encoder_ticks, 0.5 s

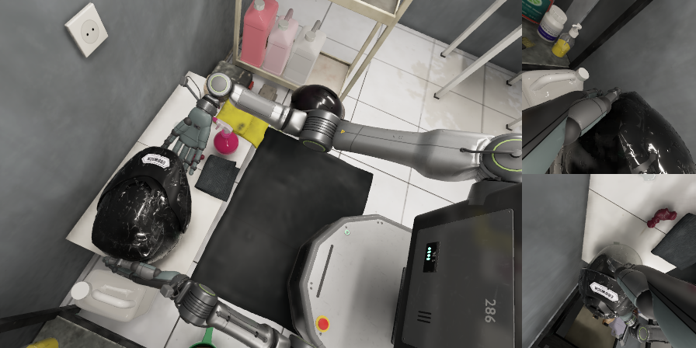R joints 53 16 46 84 -82 102, 828 -73 500, 13 95 29, 4 28 -96, 38, tips 66 124 88, 31 167 120, 9 191 111, -21 172 116, -47 146 101. L joints 20 2 92 10 -41 99, 792 156 388, 68 -73 -13, -63 -66 41, 42, tips 82 -107 100, 39 -160 125, 7 -172 132, -27 -163 123, -55 -141 106. Torso joints 234. Camera 542 158 1166, 2 -40 -92, -91 -38 14
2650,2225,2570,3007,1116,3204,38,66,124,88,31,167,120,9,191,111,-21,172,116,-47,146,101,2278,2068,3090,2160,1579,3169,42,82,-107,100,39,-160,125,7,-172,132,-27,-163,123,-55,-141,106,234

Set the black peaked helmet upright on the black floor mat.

2646,2219,2580,3059,1125,3202,24,67,123,88,32,170,116,2,178,126,-21,172,116,-48,146,102,2286,2063,3100,2163,1567,3176,49,82,-99,108,39,-161,125,7,-172,132,-25,-161,128,-57,-130,115,234
